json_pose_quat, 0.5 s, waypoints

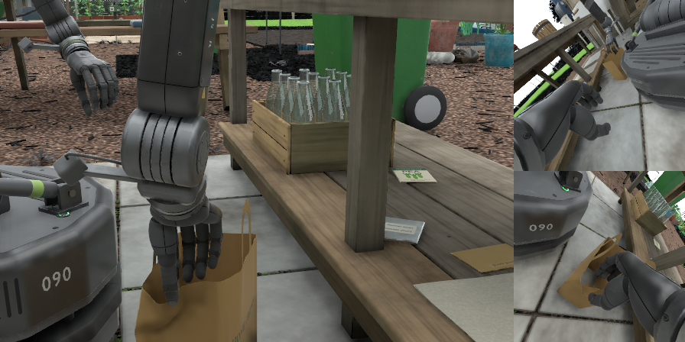R 39 -431 222, -1 0 -100, 86 52 0, 40, tips 15 19 125, 21 74 125, 4 74 125, -13 75 121, -28 76 109. L 428 117 329, -12 -32 -94, 32 89 -34, 44, tips 15 -17 124, 21 -76 125, 4 -76 125, -12 -77 122, -28 -78 109. Camera -448 -853 550, 81 51 -28, 53 -85 -1
{"right": {"position": [0.039, -0.431, 0.222], "rotation": [0.004, -0.492, -0.871, 0.000], "gripper": 0.040, "thumb": [0.015, 0.019, 0.125], "index": [0.021, 0.074, 0.125], "middle": [0.004, 0.074, 0.125], "ring": [-0.013, 0.075, 0.121], "little": [-0.028, 0.076, 0.109]}, "left": {"position": [0.428, 0.117, 0.329], "rotation": [0.030, -0.169, -0.971, 0.168], "gripper": 0.044, "thumb": [0.015, -0.017, 0.124], "index": [0.021, -0.076, 0.125], "middle": [0.004, -0.076, 0.125], "ring": [-0.012, -0.077, 0.122], "little": [-0.028, -0.078, 0.109]}}

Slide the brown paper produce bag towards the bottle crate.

{"right": {"position": [0.035, -0.424, 0.228], "rotation": [0.002, -0.563, -0.827, 0.001], "little": [-0.028, 0.076, 0.110]}, "left": {"index": [0.021, -0.076, 0.126]}}
